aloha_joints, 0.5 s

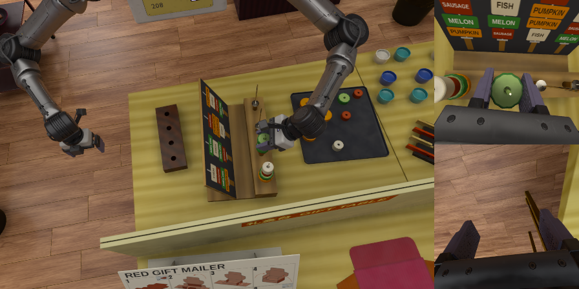R joints 5 61 -24 112 56 -86 31, 377 -413 88, 0 0 -100, 0 100 0, 94. L joints 46 48 -58 96 101 -72 111, 490 195 173, -14 -65 -74, -98 21 0, 39. Torso joints 432. Base. Camera 877 36 1047, -41 1 -91, 15 99 -5
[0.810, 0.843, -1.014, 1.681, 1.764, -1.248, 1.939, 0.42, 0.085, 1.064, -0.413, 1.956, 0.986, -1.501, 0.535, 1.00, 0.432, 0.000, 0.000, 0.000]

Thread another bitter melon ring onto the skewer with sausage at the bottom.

[0.800, 0.839, -1.018, 1.672, 1.758, -1.240, 1.927, 0.59, 0.086, 1.064, -0.413, 1.957, 0.986, -1.502, 0.535, 1.00, 0.432, 0.000, 0.000, 0.000]
